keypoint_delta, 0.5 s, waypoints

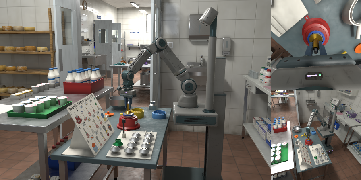R -50 458 1841, 1 100 1, -80 0 60, 20. Base. Camera 609, 0 18 98, 100 0 0

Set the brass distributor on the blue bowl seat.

R501510501490499504506499492
